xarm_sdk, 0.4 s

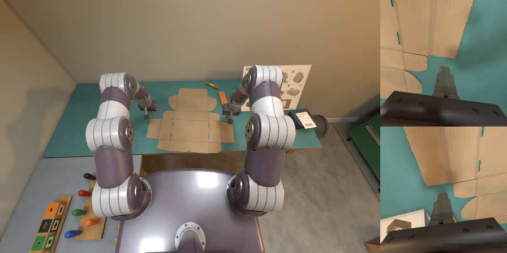R 525 -248 857, 20 -2 -98, 10 99 0, 0. L 571 225 850, 20 -3 -98, 10 100 -1, 0. Base. Head -2 60. Camera 9 -2 1624, 50 -1 -86, -3 -100 0
right.set_servo_cartesian([524.6, -248.4, 856.8, 179.8, 11.6, 174.1])
right.set_gripper_position(0)
left.set_servo_cartesian([571.5, 224.6, 849.9, -179.6, 11.5, 174.4])
left.set_gripper_position(0)
base.move(0.0, 0.0, 0.0)
head.move(-1.6, 59.6)

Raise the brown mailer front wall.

right.set_servo_cartesian([563.5, -264.6, 790.7, 179.8, 11.9, 174.1])
right.set_gripper_position(3)
left.set_servo_cartesian([607.6, 209.9, 783.1, -179.7, 11.9, 174.8])
base.move(0.0, -0.2, 0.0)
head.move(-1.6, 59.5)
